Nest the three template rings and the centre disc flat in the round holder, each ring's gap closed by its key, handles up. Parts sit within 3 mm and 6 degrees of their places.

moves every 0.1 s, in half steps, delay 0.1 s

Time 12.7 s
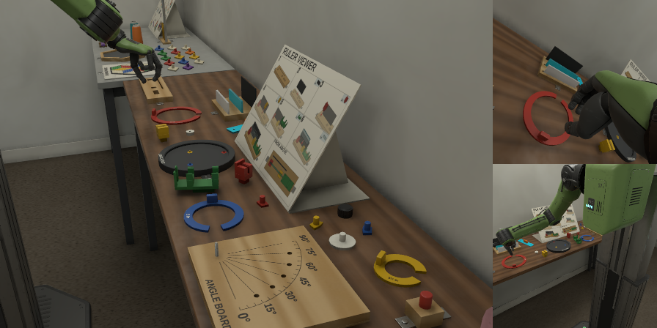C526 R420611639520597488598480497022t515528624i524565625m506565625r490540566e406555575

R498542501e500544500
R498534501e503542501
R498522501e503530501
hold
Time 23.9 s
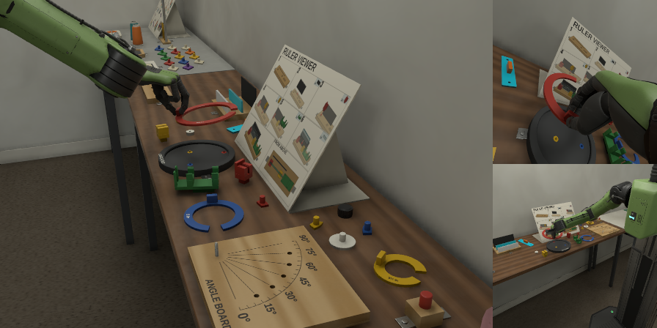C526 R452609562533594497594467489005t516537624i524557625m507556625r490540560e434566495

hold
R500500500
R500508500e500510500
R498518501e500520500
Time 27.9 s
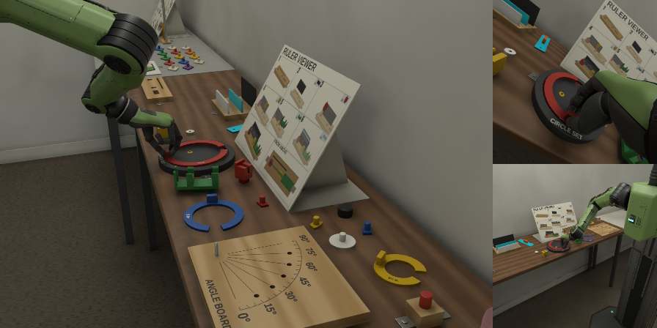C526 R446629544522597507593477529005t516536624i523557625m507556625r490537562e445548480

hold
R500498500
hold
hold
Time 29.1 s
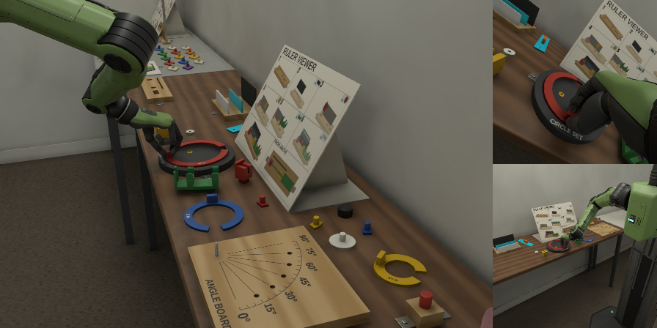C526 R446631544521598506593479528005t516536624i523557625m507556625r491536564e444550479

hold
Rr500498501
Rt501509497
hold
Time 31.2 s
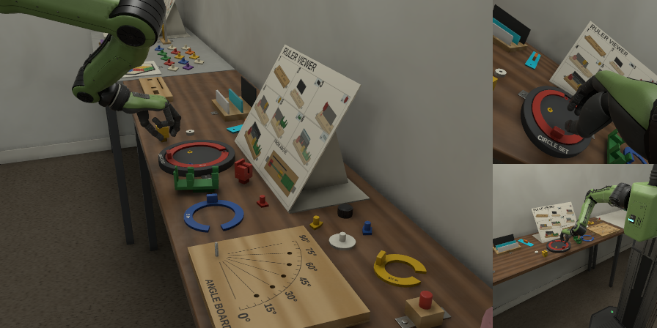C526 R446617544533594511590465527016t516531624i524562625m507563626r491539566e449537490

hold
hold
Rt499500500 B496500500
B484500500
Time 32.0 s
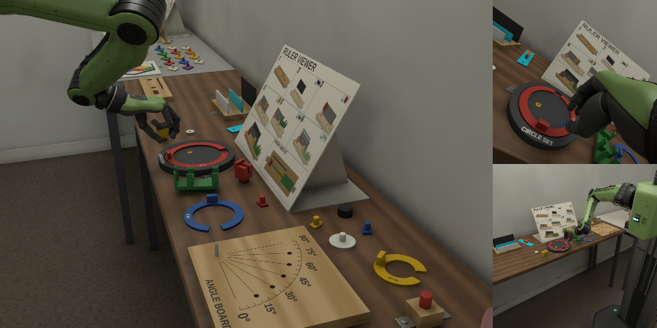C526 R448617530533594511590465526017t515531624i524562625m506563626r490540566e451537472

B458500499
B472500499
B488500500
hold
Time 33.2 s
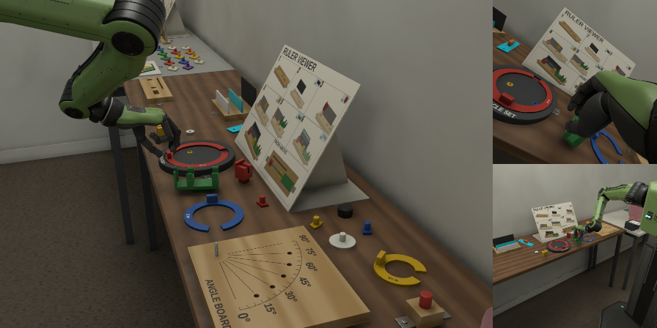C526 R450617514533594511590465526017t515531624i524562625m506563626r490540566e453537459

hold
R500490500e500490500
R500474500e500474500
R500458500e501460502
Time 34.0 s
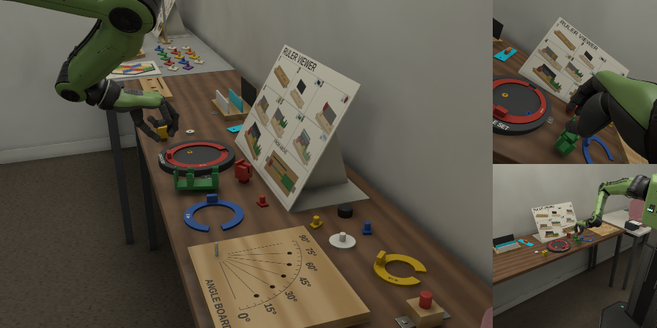C526 R450604514535593512589463526017t515531624i524562625m506563626r490540566e453524460

R502458499e499458498
R502470499e500468494
hold
hold
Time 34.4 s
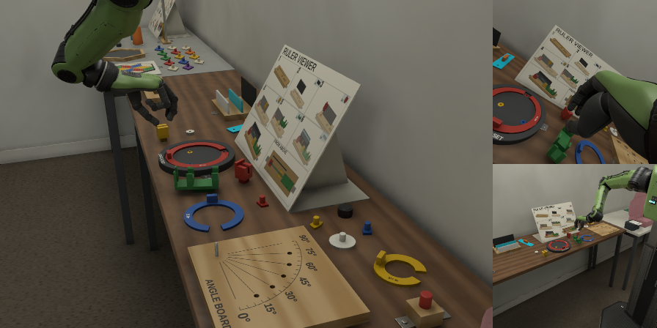C526 R450597514533594512590465526017t515531624i524562625m506563626r490540566e453517459

hold
hold
hold
R519512493497502499500t500495500i500505500m500505500
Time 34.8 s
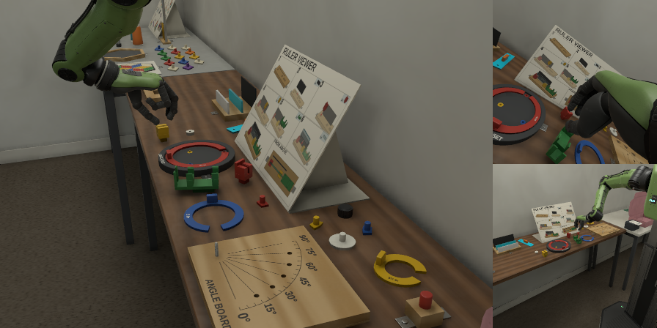C526 R450597514533594511590465526017t515531624i524562625m506563626r490540566e453517459

R541528484495502498500
R557540475492504497500
R568542471492504497500
R578544465490504497500
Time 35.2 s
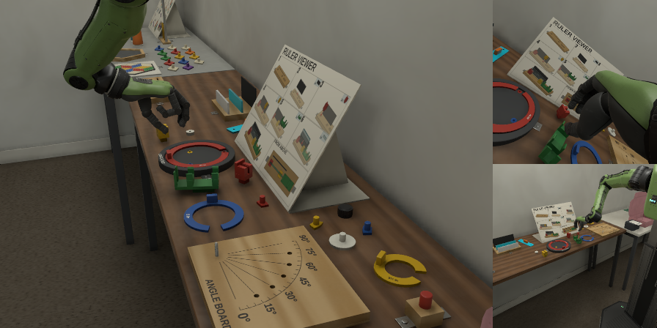C526 R460603510536593507590464526026t515526624i524567625m506567626r490540566e453516458

R588544461490504496500
R592540455490504497500
R591536453490504497500
R589528452491504499500
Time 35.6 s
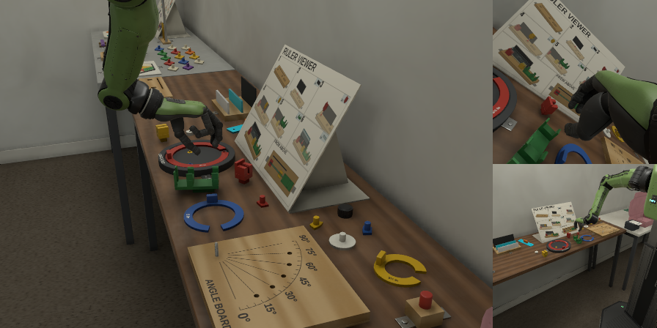C526 R479612501538593499590464526026t515526624i524567625m506568626r490540566e453516456

R584522452493504498500
R575514455493502498500
R564512460494502500500
R552506464496502500500
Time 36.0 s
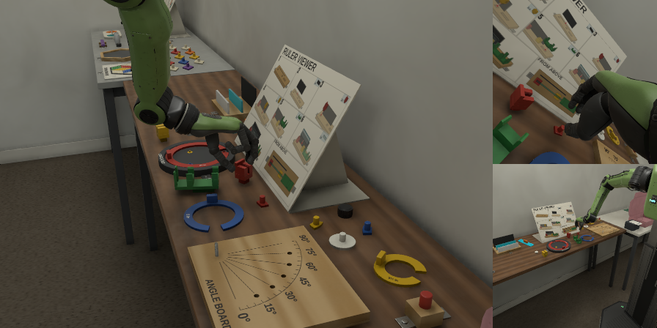C526 R497617491538592493590465526026t515526624i524567625m506568626r490540566e452516453

R540502471496502501500
R522500485498500501500
R507500495
hold
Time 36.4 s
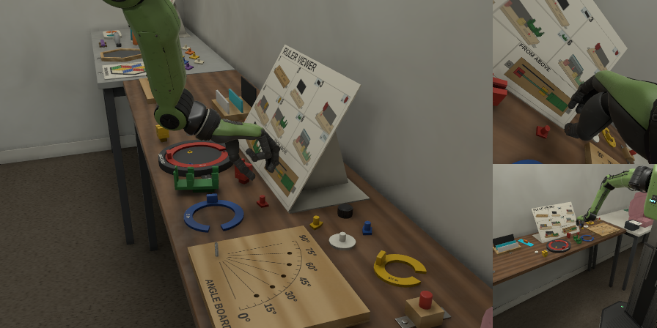C526 R504618486537592491590466526026t515526624i524567625m506568626r490540566e452516452

hold
R501508502500496506500
R503518503501494514500
R505522502502490521500
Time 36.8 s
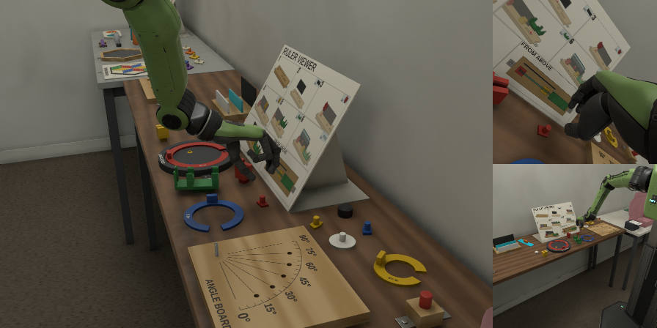C526 R504620486533594492591471528026t515526624i524567625m506568626r490540566e452517452

R506522504503488523500
R504520505503488523500
R502516506502488521500
R504512505504488520500
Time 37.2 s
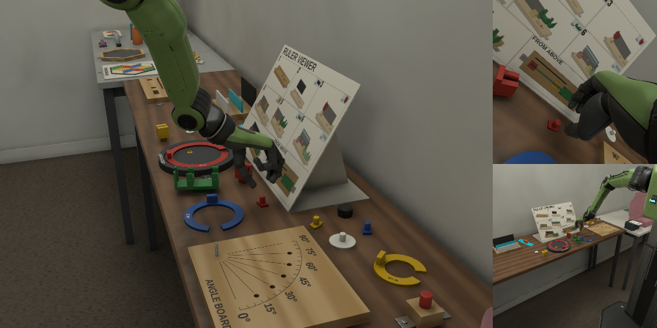C526 R505625487517598495592486536026t515526624i524567625m506568626r490540566e452517452

R503510503504490520500
R503512501504492516500
R503514503504492511500
R501518504504494505500
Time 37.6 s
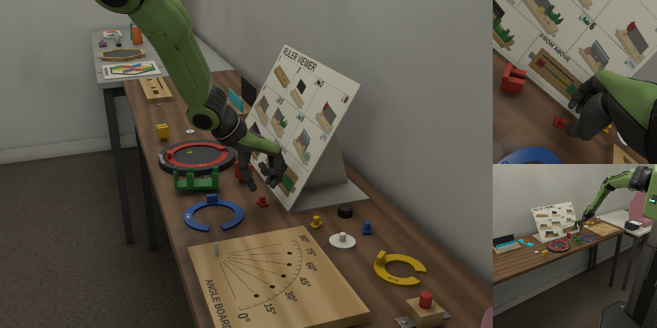C526 R505627488505600499590496542026t515526624i524567625m506568626r490540566e451519450

R499520503504496500500
R499522503504496499500
R501522502
R500520500501500497500
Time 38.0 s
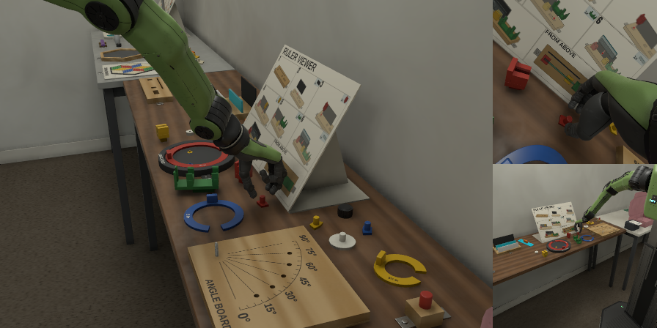C526 R505632488505600502589495545026t515526624i524567625m506568626r490540566e449527446

R500516500501500497500
R500508500
hold
hold
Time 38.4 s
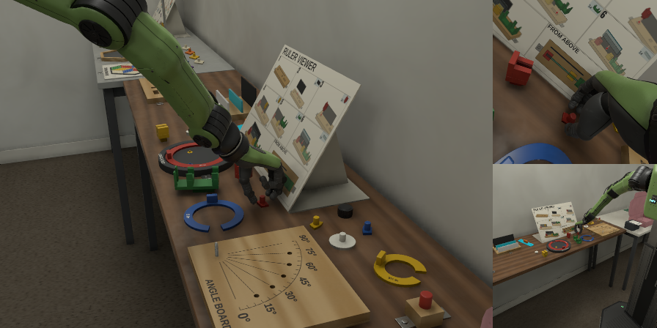C526 R505634488506600502589494545026t515526624i524567625m506568626r490540566e447530445

Rt500504500i500496500m500495500
Ri500495500m500494500
Rt500504500i500495500
Rt500504500i500495500m500494499
Ri500495500m500494500
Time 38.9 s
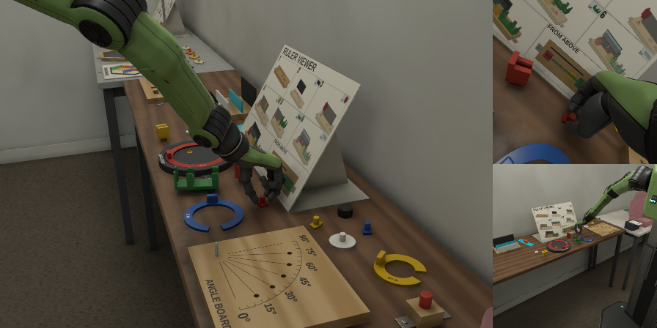C526 R505634488506600502589493545016t515530624i524562625m506561626r490540566e447530445

Rt500503500i500495500
Rt500503500i500494500m500495500
Rt500504500i500494500m500494500
Ri500494500m500494500
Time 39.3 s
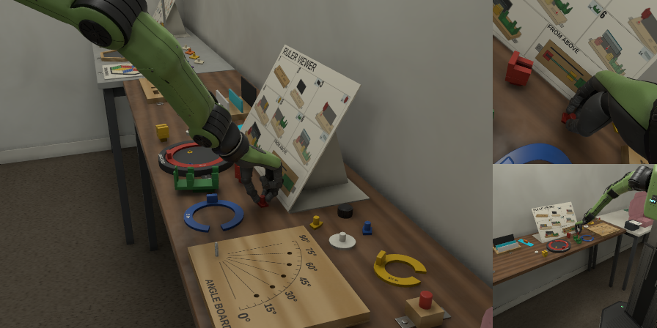C526 R505634488506600502589493545006t515533624i524555626m506555626r490540566e447530445

Rt500501499i499498499m500499499
Rt501506498i499498498m500499498r500500499
Rt501508497m500499497r500500497
Rt501507498i499498499
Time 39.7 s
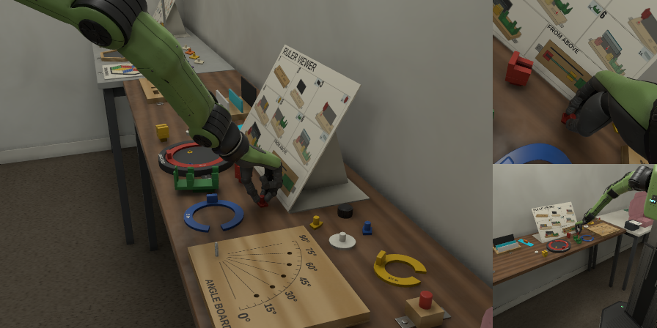C526 R505634488506600502589494545005t515534624i524554625m506554625r490540565e447530445

Rt500504499m500498499r500500497
Rm500497500r500500497
hold
Rr500501498
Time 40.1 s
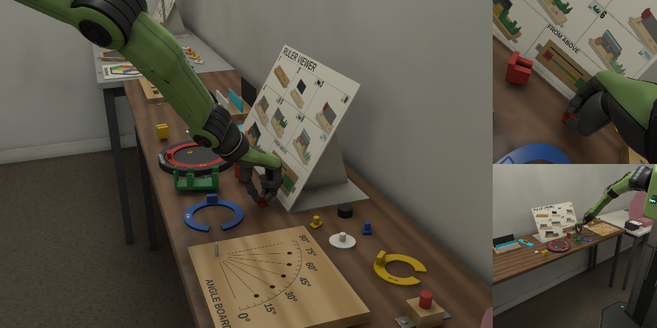C526 R505634488506600502589493545005t515534624i524554625m506554625r490540561e447530445

Rr500499500
hold
Rr500499500
Rr500499500
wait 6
R500488500501500502500
R500474500499502503500
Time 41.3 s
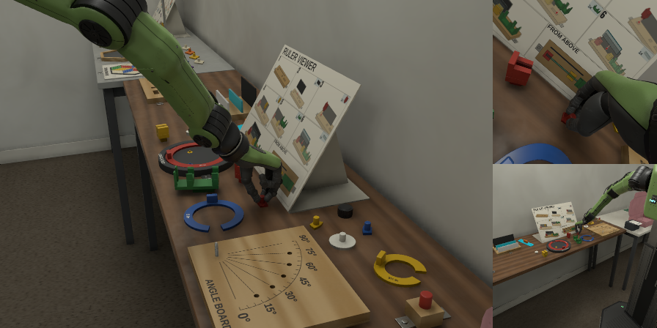C526 R505634488506600502589494545005t515534624i524554625m506554626r490539561e448529445

R500464506494502496500
R504456516490502487500
R511450534490500480500
R514450552495498476500
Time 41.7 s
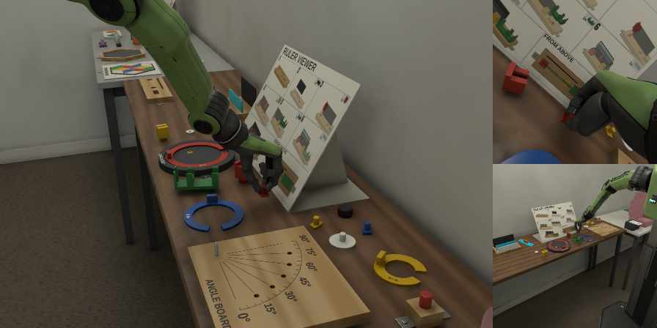C526 R506626490512599497589491544005t515534624i524554625m506554626r490539561e452518452

R507456572500498472500
R498464587503500471500
R486478596506502476500
R477490599504506483500
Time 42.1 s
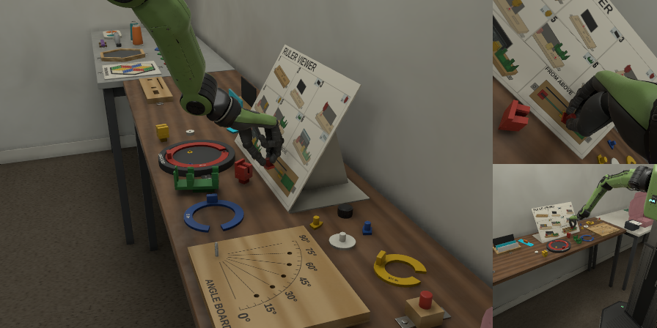C526 R508617507531595498585473544005t515534624i524554625m506554626r490539561e451522456

R470500604503508490500
R462502605499510498500
R454500606497510503500
R451498603497508508500
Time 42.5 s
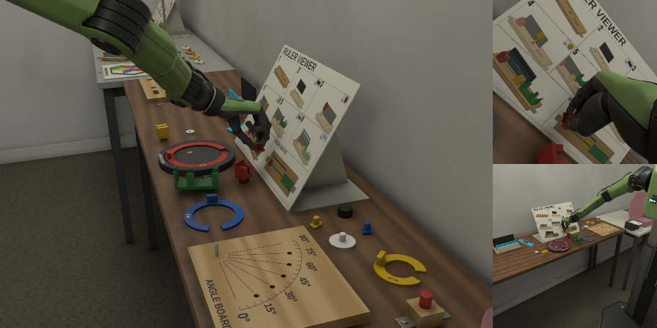C526 R501618529536593496587468538005t515534624i524554625m506554626r490539561e442543462

R450498597494508513500
R451500588493508516500
R453508572494508517500
R456520556494506517500
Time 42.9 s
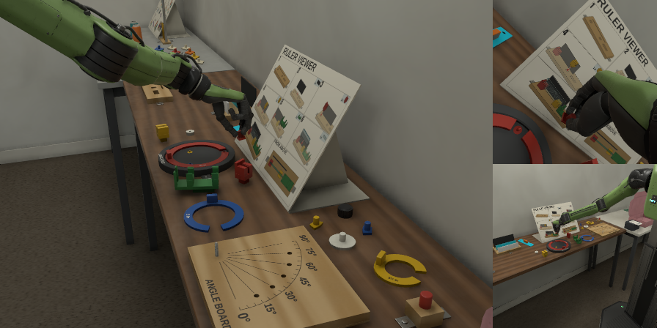C526 R490618549526596489592479533005t515534624i524554625m506554626r490539561e432554479

R461528537495502515500
R469530521496500512500
R483520507498502507500
R494508502
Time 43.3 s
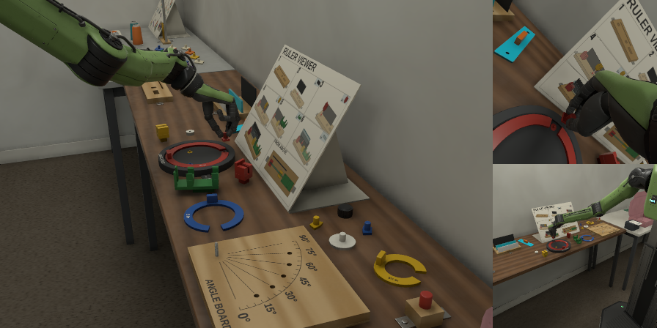C526 R482624555515598485594490532005t515534624i524554625m506554626r490539561e426557488

hold
hold
R501508497500500500500
R500518496499498503500
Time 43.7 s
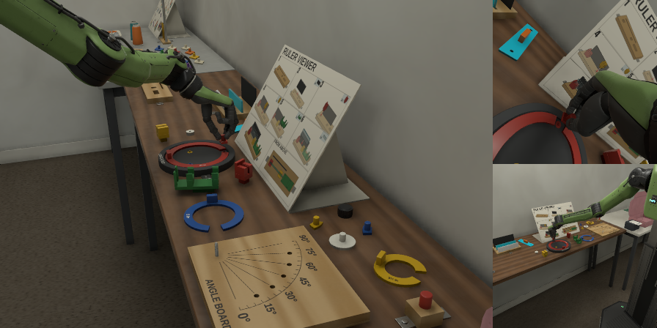C526 R482625556515598485594491531005t515534624i524554625m506554626r490539561e426557488

R499520498
R501516497501500502500
R501512497
R500508500501500502500
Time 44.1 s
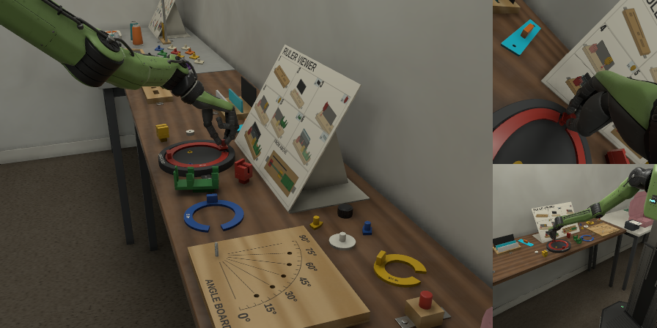C526 R482629555513598485594493532005t515534624i524554625m506554626r490539561e424558489

R499506503
R498504505501500502500
R497502503503500501500
R498500501506500498500
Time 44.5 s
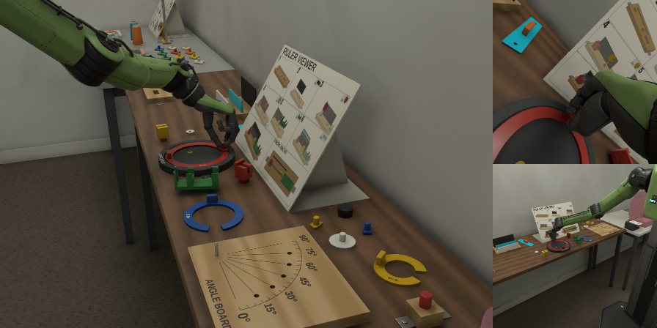C526 R481630556512598485595494532005t515534624i524554625m506554626r490539561e424558490

R499500496512500497500
R500502494516500496500
R500506494514500499500
R499504496511500500500
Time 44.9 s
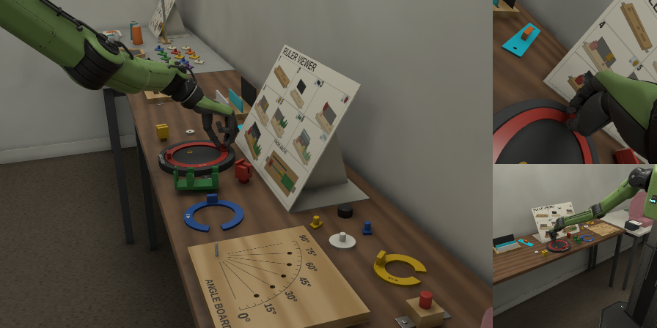C526 R481630555514599494594489531005t515534624i524554625m506554626r490539561e425559485

R501504497508500499500
R501502497506498500500
hold
hold
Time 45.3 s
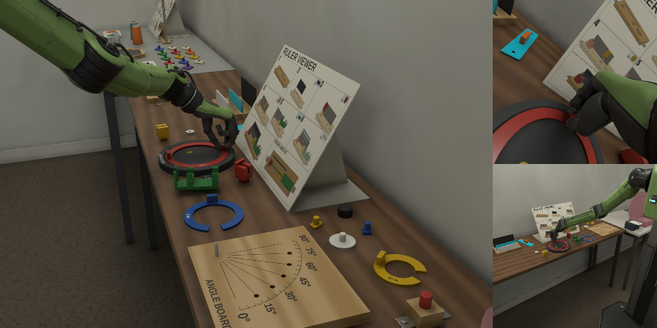C526 R481631555514599500594487531005t515534624i524554625m506554626r490539561e426559482

hold
Rt500502500i500499500m500499500
R500500500t501500500i500500501m500499500
Rt500498500i500502500m500502500
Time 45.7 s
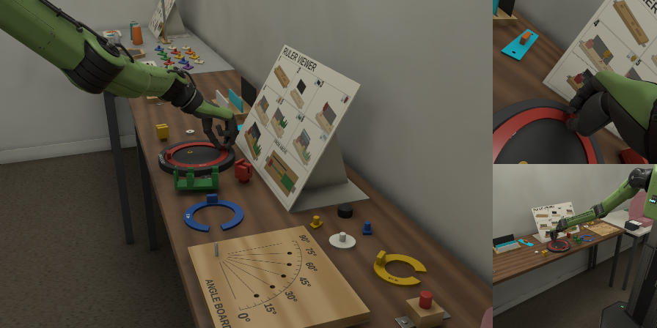C526 R481631555514599500594487531005t515534624i524555626m506554626r490539561e426559482

R500500500t500497500i500503500m500503500
Rt500496500i500505500m500504500
Rt500495500i500508500m500509500r500500501
Rt500498500r500501503
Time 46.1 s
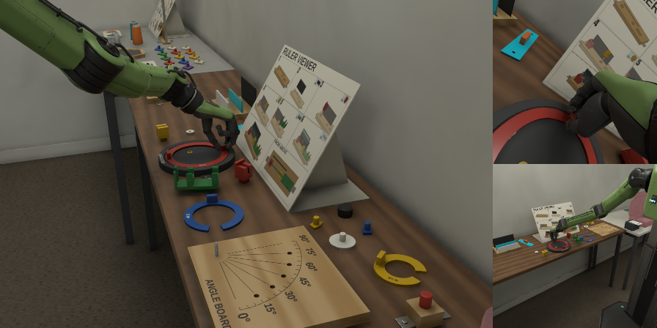C526 R482631555514599500594487531012t515530624i524559626m506558626r490539561e426559482

Rt500501500r500501504
Rt500501500r500501504
hold
R500490500501500497500
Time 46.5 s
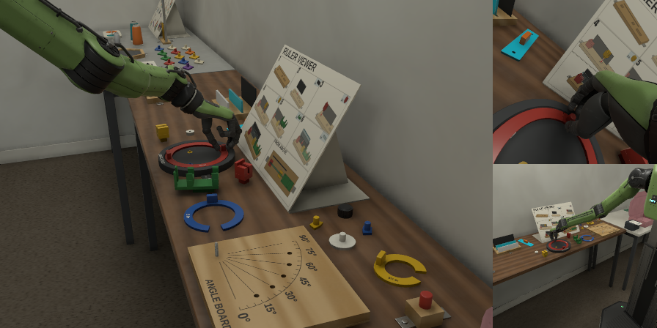C526 R482631555514599500594487531019t515530624i524564626m506564626r490540565e426559482

R500474500500502496500
R502468499502498493500
R504474499503490492500
R509478496507482491500
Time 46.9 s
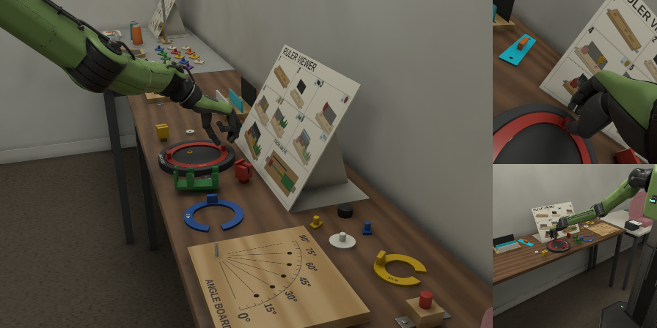C526 R482626555517598501593483532019t515530624i524564626m506564626r490540566e429557478

R511478496509476490500
R512480491507472491500
R513482484508468493500
R513488478507464495500
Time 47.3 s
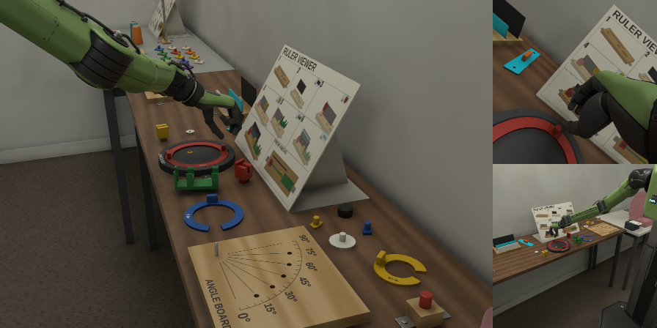C526 R485622553523597510584475548019t515530624i524564626m506564626r490540566e436551468

R512494471506462498500
R512498465503462501500
R509500464500462504500
R506502461498464505500
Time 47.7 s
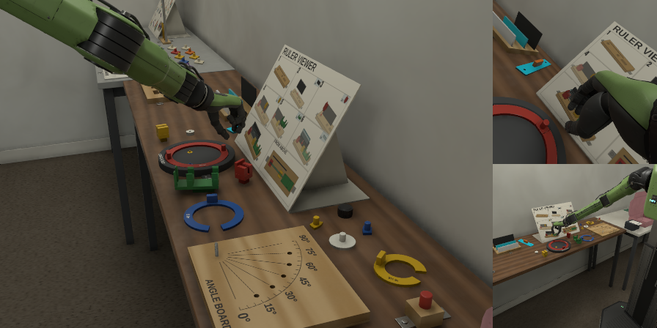C526 R488620547520596520567472569019t515530624i524564626m506564626r490540566e444541460

R505502459497464508500
R502500456495464509500
R501500452493464509500
R497498449494464511500
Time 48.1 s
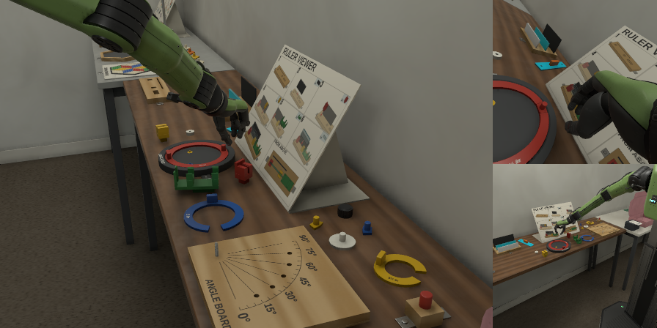C526 R488621538509598520547478585019t515530624i524564626m506564626r490540566e448532457

R496498446492464512500
R494496440492464512500
R492492436492464512500
R492490430492464512500
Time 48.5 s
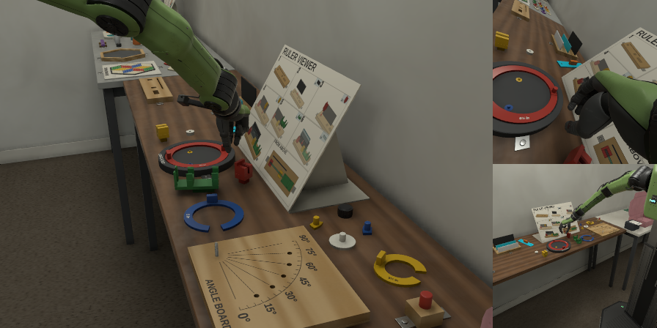C526 R487620526496599515524486596019t515530624i524564626m506564626r490540566e450526456

R491488422492464512500
R487492413491466510500
R485496407491468510500
R482500410494472507500
